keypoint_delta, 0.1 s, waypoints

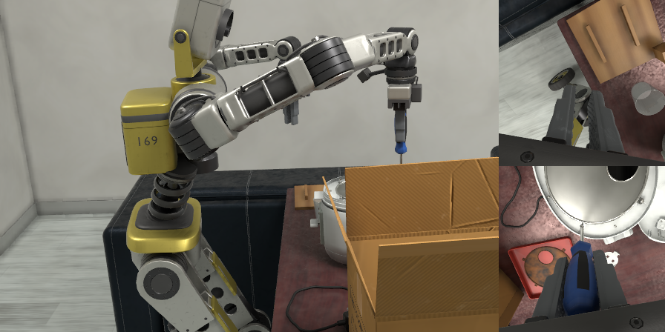R 309 493 1553, 0 100 -2, 27 2 96, 24. L 83 574 2014, -1 100 0, 72 0 -70, 15. Base. Camera 817, -2 33 94, 100 7 0

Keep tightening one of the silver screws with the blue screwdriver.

R503506500496501529500499473 L501500500 B500500500
